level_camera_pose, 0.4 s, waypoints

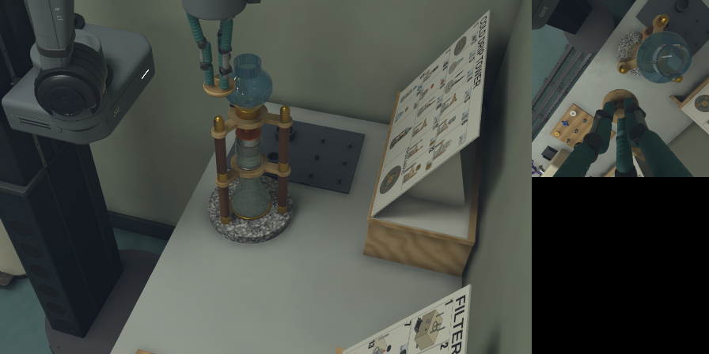R -79 639 865, 0 100 0, 42 0 91, 17. Camera 1852, 0 72 70, 100 0 0
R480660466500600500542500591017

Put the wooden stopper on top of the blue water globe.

R490653486499600500542500591011
